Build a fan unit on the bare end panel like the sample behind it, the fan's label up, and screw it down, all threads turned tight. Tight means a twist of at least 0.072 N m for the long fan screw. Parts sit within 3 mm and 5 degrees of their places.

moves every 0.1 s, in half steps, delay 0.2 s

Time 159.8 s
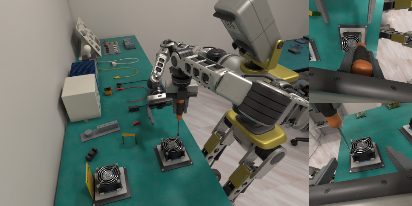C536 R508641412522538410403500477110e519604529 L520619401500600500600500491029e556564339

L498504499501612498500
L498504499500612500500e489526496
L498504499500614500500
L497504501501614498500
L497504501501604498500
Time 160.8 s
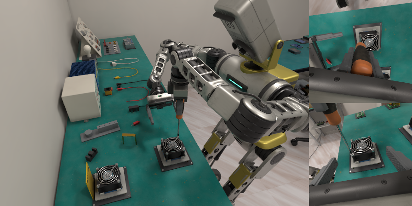C536 R508641412522538410403500477110e519604528 L519618401500600500490500401029e551575337

L503500499500390500500
L503500499502390501500
L502500501499390502500e516470503
L502498501500390500500
L502498501500390500500
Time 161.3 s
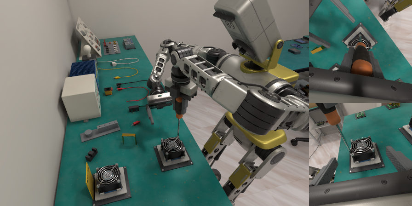C536 R508641412522538410403500477110e519604529 L520618401500600500581500441029e554570338

L500500500500390500500
L502500501500390500500e515468511
L501498503499390502500
L501498503499390502500
L499500502500390500500e518468516
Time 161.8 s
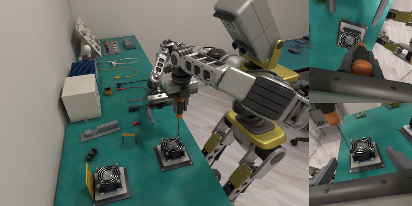C536 R508641412522538410403500477110e519604529 L520618401500600500592500539029e558562340

L499500502500390500500
L499498502500390500500
L499498502500390500500
L497500501499390502500e520466523
L497500501499392502500
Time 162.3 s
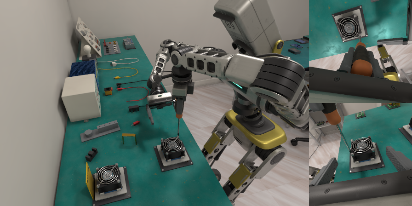C536 R508641412522538410403500477110e519604529 L520618402500600500514500599029e562553344

L500500500500392500500
L498500499500390500500e523468533
L498498499500390500500
L498498499500390500500
L498500499500390500500
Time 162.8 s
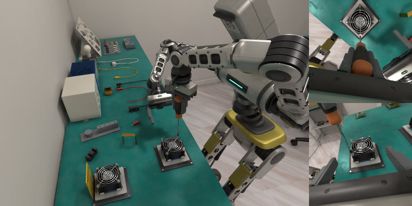C536 R508641412522538410403500477110e519604529 L519618402500600500423500564029e568545351

L498500499500398500500e515484526
L500498500500436500500
L500498500500476500500
L500500500
hold
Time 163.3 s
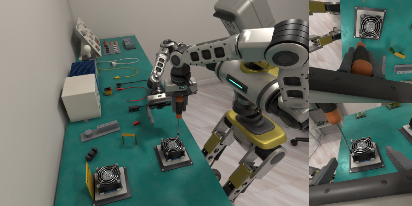C536 R508641412522538410403500477110e519604528 L519618402500600500401500489029e572539359

L500502500
L500508500
L500514500500508500500
L500512500500546500500
L502506501500588500500
L502504501500608500500
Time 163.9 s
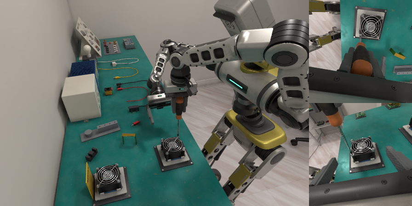C536 R508641412522538410403500477110e519604529 L519619402500600500400500491029e572540359

L503504499500612500500
L503504499500612500500
L501504498500612500500
L501504498501614498500
L501504498501614498500
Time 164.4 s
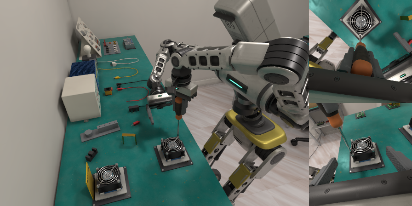C536 R508641413522538410403500477110e519604529 L520619402499600500433500574029e566547349

L501504498500612500500
L503504499500612500500e484532480
L501504498500612500500
L501504498500614500500
L499504497501614498500
